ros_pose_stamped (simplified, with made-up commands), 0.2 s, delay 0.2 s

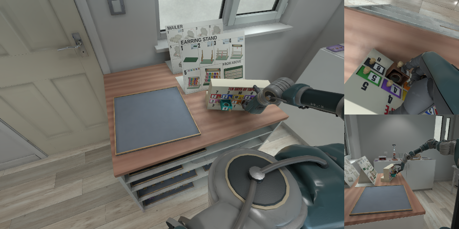R 158 -725 928, 55 -75 -36, -21 29 -93, 70, tips 15 -13 122, 15 100 126, 6 43 72, -9 40 64, -21 40 58. Base. Head -50 48. Camera 100 -66 1421, 43 -51 -74, -77 -64 0
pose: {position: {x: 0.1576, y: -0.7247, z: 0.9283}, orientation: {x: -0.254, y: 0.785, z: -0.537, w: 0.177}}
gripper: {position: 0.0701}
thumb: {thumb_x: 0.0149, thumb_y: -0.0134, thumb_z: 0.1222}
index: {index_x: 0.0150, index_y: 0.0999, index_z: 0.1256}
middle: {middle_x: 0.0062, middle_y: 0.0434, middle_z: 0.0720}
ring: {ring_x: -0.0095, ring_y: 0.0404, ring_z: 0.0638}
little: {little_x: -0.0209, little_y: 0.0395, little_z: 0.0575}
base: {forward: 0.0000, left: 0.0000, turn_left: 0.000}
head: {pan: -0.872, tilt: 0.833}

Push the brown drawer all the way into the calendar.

pose: {position: {x: 0.1553, y: -0.7230, z: 0.9276}, orientation: {x: -0.257, y: 0.788, z: -0.532, w: 0.172}}
gripper: {position: 0.0611}
thumb: {thumb_x: 0.0150, thumb_y: -0.0040, thumb_z: 0.1245}
index: {index_x: 0.0150, index_y: 0.1007, index_z: 0.1256}
middle: {middle_x: 0.0063, middle_y: 0.0434, middle_z: 0.0717}
ring: {ring_x: -0.0095, ring_y: 0.0402, ring_z: 0.0630}
little: {little_x: -0.0210, little_y: 0.0396, little_z: 0.0572}
base: {forward: -0.0001, left: 0.0001, turn_left: -0.001}
